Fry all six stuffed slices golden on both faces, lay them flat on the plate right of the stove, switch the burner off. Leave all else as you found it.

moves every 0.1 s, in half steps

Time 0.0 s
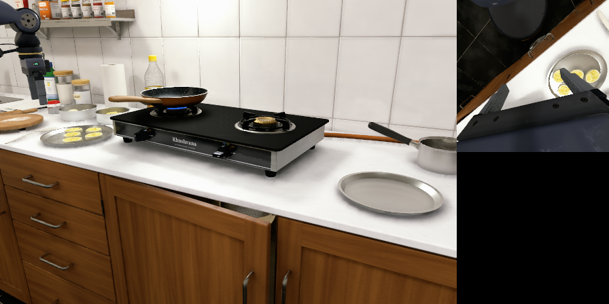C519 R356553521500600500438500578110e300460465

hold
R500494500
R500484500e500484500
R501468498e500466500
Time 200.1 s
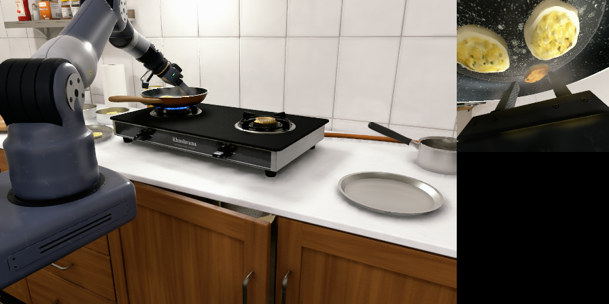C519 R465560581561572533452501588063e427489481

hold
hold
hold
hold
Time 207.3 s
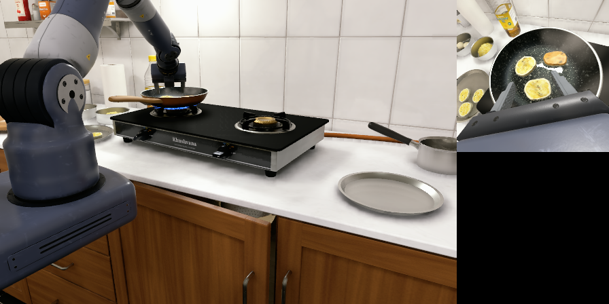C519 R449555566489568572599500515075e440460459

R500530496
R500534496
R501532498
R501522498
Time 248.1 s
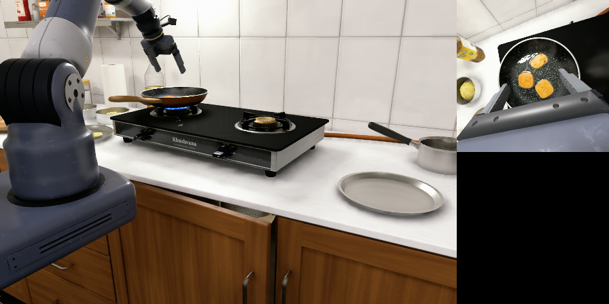C519 R450537572526587543585500448104e429464465

hold
hold
hold
hold
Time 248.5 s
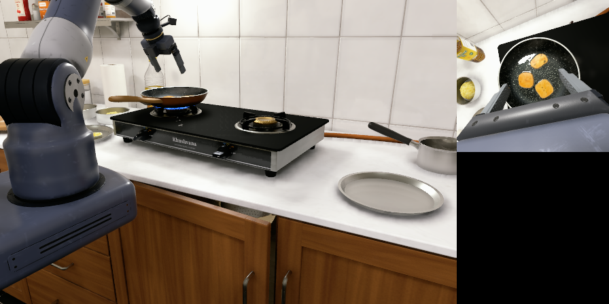C519 R450537572526587543585500448104e429464465

hold
hold
hold
hold
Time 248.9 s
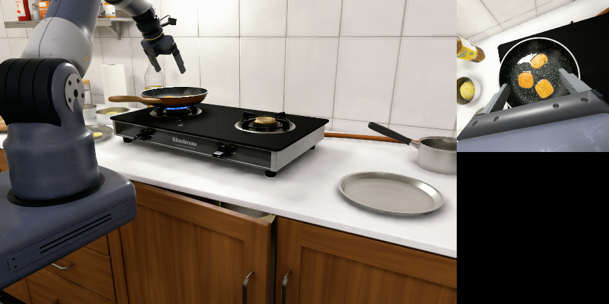C519 R450537572526587543585500448104e429464465

hold
hold
hold
hold
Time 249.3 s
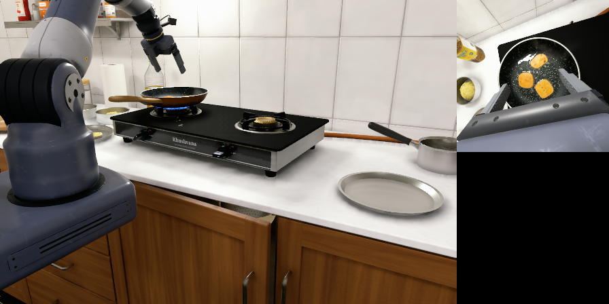C519 R450537572526587543585500448104e429464465

hold
hold
hold
hold
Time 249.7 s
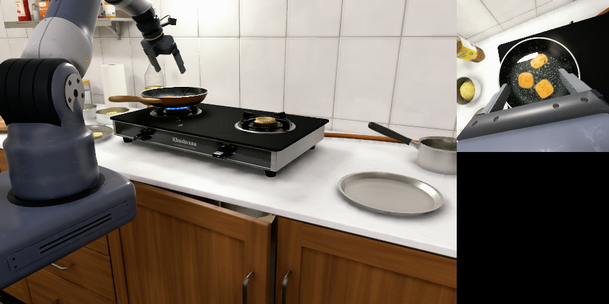C519 R450537572526587543585500448104e429464465

hold
hold
hold
hold
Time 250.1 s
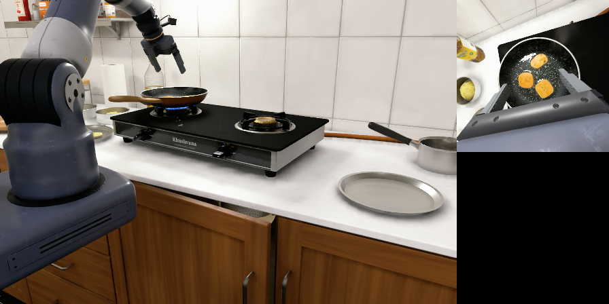C519 R450537572526587543585500448104e429464465

hold
hold
hold
hold
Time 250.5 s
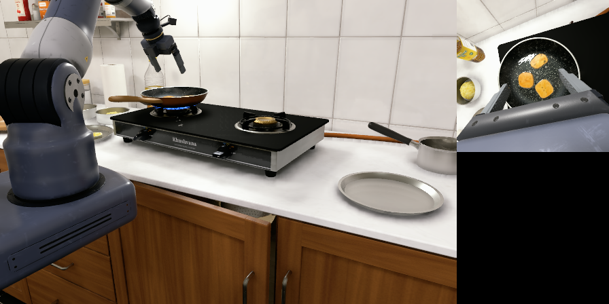C519 R450537572526587543585500448104e429464465

hold
hold
hold
hold
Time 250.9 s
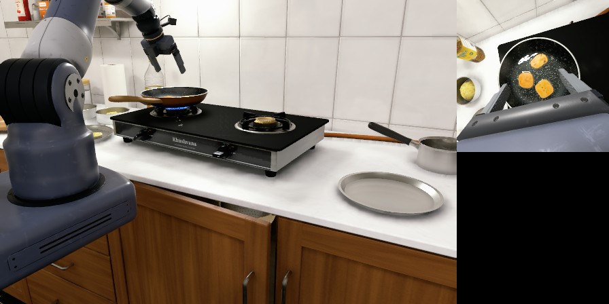C519 R450537572526587543585500448104e429464465

hold
hold
hold
hold
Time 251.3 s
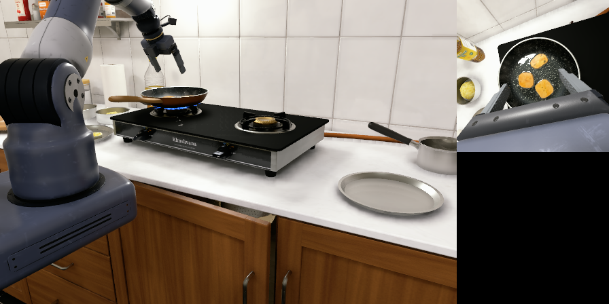C519 R450537572526587543585500448104e429464465

hold
hold
hold
hold
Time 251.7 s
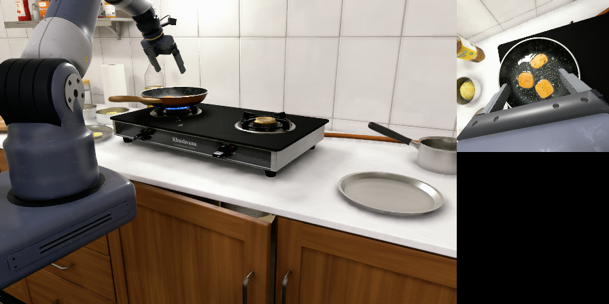C519 R450537572526587543585500448104e429464465

hold
hold
hold
hold
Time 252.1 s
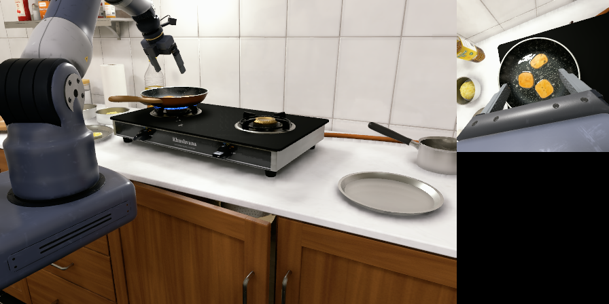C519 R450537572526587543585500448104e429464465

hold
hold
hold
hold
